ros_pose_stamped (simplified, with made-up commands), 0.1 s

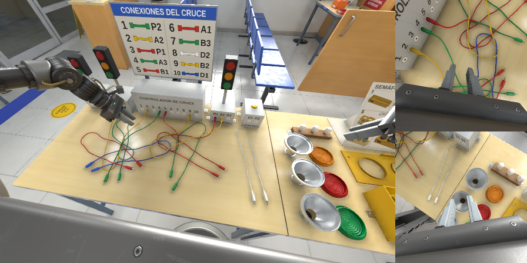R 442 -373 297, 30 30 -91, 71 -71 0, 26. L 532 384 121, 12 -48 -87, -97 -22 -1, 25. Base. Camera 125 12 617, 62 10 -78, 16 -99 0
right_pose: {position: {x: 0.4417, y: -0.3734, z: 0.2970}, orientation: {x: -0.902, y: -0.375, z: -0.199, w: 0.081}}
right_gripper: {position: 0.0259}
left_pose: {position: {x: 0.5322, y: 0.3844, z: 0.1207}, orientation: {x: 0.756, y: -0.603, z: 0.201, w: 0.156}}
left_gripper: {position: 0.0246}
base: {forward: 0.0000, left: 0.0000, turn_left: 0.000}

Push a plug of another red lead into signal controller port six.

right_pose: {position: {x: 0.4418, y: -0.3740, z: 0.2970}, orientation: {x: -0.902, y: -0.375, z: -0.199, w: 0.082}}
left_pose: {position: {x: 0.5078, y: 0.3367, z: 0.1221}, orientation: {x: 0.625, y: -0.741, z: 0.158, w: 0.188}}
base: {forward: -0.0001, left: 0.0000, turn_left: 0.000}
